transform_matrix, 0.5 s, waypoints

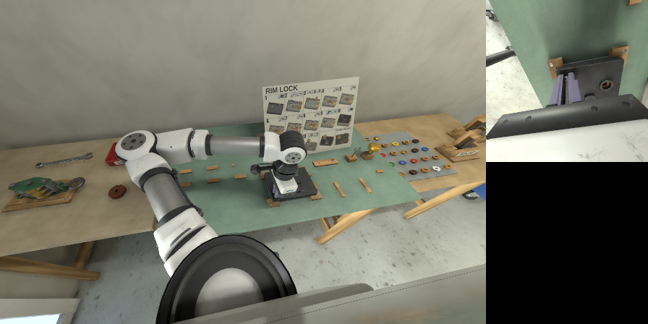R 506 -180 43, 0 0 -100, 100 4 0, 7. Base. Head -10 50. Camera 246 -13 550, 63 -11 -76, -17 -99 0
matrix: -0.042 0.999 0.001 0.506 0.999 0.042 -0.003 -0.180 -0.003 0.001 -1.000 0.043; gripper: 0.007
base: 0.000 0.000 0.000
head: -0.173 0.871

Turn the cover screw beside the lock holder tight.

matrix: -0.255 0.967 0.004 0.508 0.967 0.255 -0.003 -0.180 -0.004 0.003 -1.000 0.043; gripper: 0.022
head: -0.174 0.871
